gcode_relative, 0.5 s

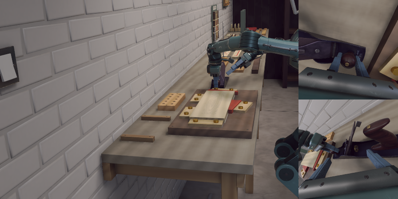R 466 -106 88, 69 52 -50, 32 -84 -44, 110. L 529 47 38, -1 -18 -98, -2 98 -18, 39. Base. Camera 247 2028 523, 31 -91 -27, -95 -30 -6

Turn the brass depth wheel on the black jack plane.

T1 G91 G1 X25.7 Y43.7 Z-5.8
T2 G91 G1 X0.0 Y-0.4 Z-4.0 A0.0 B0.0 C0.0 S0.2
